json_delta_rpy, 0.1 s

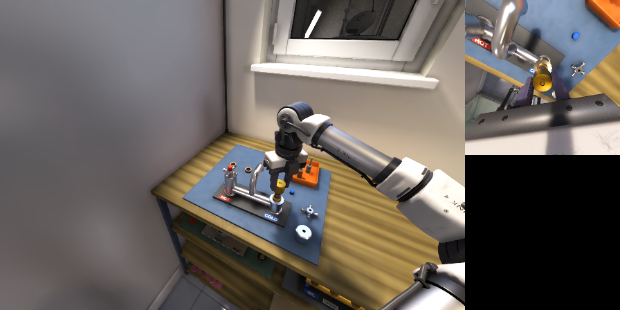R 672 -25 136, 0 0 -100, 52 -85 -1, 35. Base. Camera 255 22 526, 79 20 -58, 25 -97 0

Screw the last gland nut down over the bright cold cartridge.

{"arm": {"position": {"x": -0.1, "y": -0.2, "z": -7.2}, "grip": 0.00}}
